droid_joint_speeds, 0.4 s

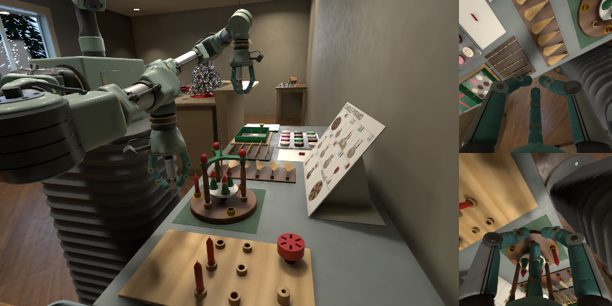R joints 83 45 -81 140 -130 118 114, 332 -173 132, 0 2 -100, -51 86 2, 24, tips 0 -20 146, 17 9 146, -17 10 146. L joints 126 55 -103 108 -108 124 -80, 423 295 322, 0 0 -100, -1 -100 0, 14, tips 0 15 147, 13 -8 147, -13 -8 147. Torso joints 385. Base. Camera 614 -660 401, -24 91 -33, 97 24 -4

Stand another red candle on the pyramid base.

[0.13, 0.24, -0.15, -0.71, 0.05, -0.12, -0.88, 0.83, 0.000, 0.000, 0.000, 0.000, 0.000, 0.000, 0.000, 0.000, 0.000, 0.00, 0.00, 0.00, 0.00, 0.00, 0.00, 0.00, 0.90, 0.000, 0.000, 0.000, 0.000, 0.000, 0.000, 0.000, 0.000, 0.000, 0.000, 0.000, 0.000, 0.000]
